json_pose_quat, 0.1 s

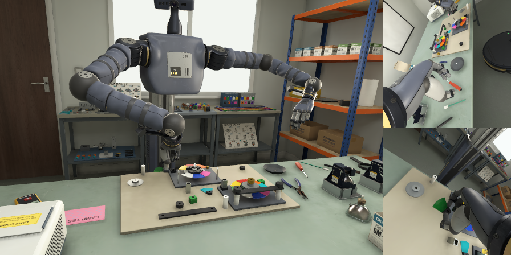R 389 -178 72, 2 -2 -100, -95 31 -3, 10, tips 18 28 106, 18 64 108, 6 44 69, -9 41 61, -21 40 55. L 401 499 187, 0 0 -100, -34 94 0, 34, tips 15 -22 125, 23 -71 125, 7 -72 125, -9 -40 66, -21 -39 59. Base. Camera 1148 -489 444, -85 47 -24, 47 88 3
{"right": {"position": [0.389, -0.178, 0.072], "rotation": [0.003, -0.586, 0.810, -0.015], "gripper": 0.010, "thumb": [0.018, 0.028, 0.106], "index": [0.018, 0.064, 0.108], "middle": [0.006, 0.044, 0.069], "ring": [-0.009, 0.041, 0.061], "little": [-0.021, 0.040, 0.055]}, "left": {"position": [0.401, 0.499, 0.187], "rotation": [0.001, 0.171, -0.985, 0.000], "gripper": 0.034, "thumb": [0.015, -0.022, 0.125], "index": [0.023, -0.071, 0.125], "middle": [0.007, -0.072, 0.125], "ring": [-0.009, -0.040, 0.066], "little": [-0.021, -0.039, 0.059]}, "base": [0.000, 0.000, 0.000]}

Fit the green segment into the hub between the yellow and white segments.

{"right": {"position": [0.383, -0.157, 0.078], "rotation": [0.007, -0.631, 0.775, -0.020], "gripper": 0.008, "thumb": [0.017, 0.029, 0.106], "index": [0.019, 0.061, 0.107], "middle": [0.006, 0.043, 0.070], "ring": [-0.010, 0.041, 0.061], "little": [-0.021, 0.040, 0.056]}, "left": {"position": [0.402, 0.499, 0.187], "index": [0.024, -0.071, 0.126], "ring": [-0.009, -0.040, 0.067]}}
